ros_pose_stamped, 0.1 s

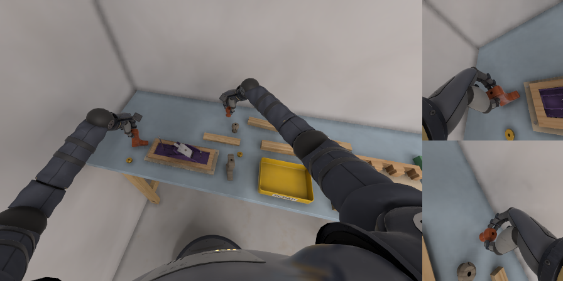R 722 -202 76, 0 0 -100, 97 25 0, 29, tips 15 23 125, 24 67 126, 6 67 125, -10 40 62, -21 39 56. L 632 255 94, 0 0 -100, -100 -1 0, 20, tips 15 -28 124, 24 -62 125, 6 -63 125, -10 -40 65, -22 -39 58. Base. Head -9 55. Camera 122 -12 678, 57 -9 -82, -16 -99 0
right_pose: {position: {x: 0.7222, y: -0.2016, z: 0.0758}, orientation: {x: 0.614, y: 0.790, z: 0.000, w: 0.001}}
right_gripper: {position: 0.0289}
right_thumb: {thumb_x: 0.0150, thumb_y: 0.0230, thumb_z: 0.1245}
right_index: {index_x: 0.0238, index_y: 0.0670, index_z: 0.1257}
right_middle: {middle_x: 0.0060, middle_y: 0.0668, middle_z: 0.1250}
right_ring: {ring_x: -0.0095, ring_y: 0.0399, ring_z: 0.0616}
right_little: {little_x: -0.0206, little_y: 0.0392, little_z: 0.0559}
left_pose: {position: {x: 0.6319, y: 0.2546, z: 0.0935}, orientation: {x: -0.712, y: 0.702, z: 0.001, w: 0.001}}
left_gripper: {position: 0.0197}
left_thumb: {thumb_x: 0.0151, thumb_y: -0.0281, thumb_z: 0.1241}
left_index: {index_x: 0.0239, index_y: -0.0625, index_z: 0.1253}
left_middle: {middle_x: 0.0063, middle_y: -0.0631, middle_z: 0.1249}
left_ring: {ring_x: -0.0103, ring_y: -0.0404, ring_z: 0.0649}
left_little: {little_x: -0.0215, little_y: -0.0394, little_z: 0.0581}
base: {forward: 0.0000, left: 0.0000, turn_left: 0.000}
head: {pan: -0.162, tilt: 0.953}

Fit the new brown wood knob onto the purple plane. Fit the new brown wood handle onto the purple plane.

right_pose: {position: {x: 0.6766, y: -0.1668, z: 0.0903}, orientation: {x: 0.569, y: 0.822, z: 0.000, w: 0.001}}
right_gripper: {position: 0.0140}
right_thumb: {thumb_x: 0.0170, thumb_y: 0.0445, thumb_z: 0.1187}
right_index: {index_x: 0.0220, index_y: 0.0549, index_z: 0.1221}
right_middle: {middle_x: 0.0054, middle_y: 0.0573, middle_z: 0.1214}
right_ring: {ring_x: -0.0095, ring_y: 0.0399, ring_z: 0.0587}
right_little: {little_x: -0.0207, little_y: 0.0392, little_z: 0.0539}
left_pose: {position: {x: 0.6320, y: 0.2545, z: 0.1135}, orientation: {x: -0.706, y: 0.708, z: 0.001, w: 0.000}}
left_gripper: {position: 0.0039}
left_thumb: {thumb_x: 0.0175, thumb_y: -0.0486, thumb_z: 0.1183}
left_index: {index_x: 0.0220, index_y: -0.0531, index_z: 0.1225}
left_middle: {middle_x: 0.0057, middle_y: -0.0536, middle_z: 0.1218}
left_ring: {ring_x: -0.0103, ring_y: -0.0404, ring_z: 0.0620}
left_little: {little_x: -0.0204, little_y: -0.0394, little_z: 0.0558}
base: {forward: -0.0001, left: 0.0000, turn_left: 0.000}
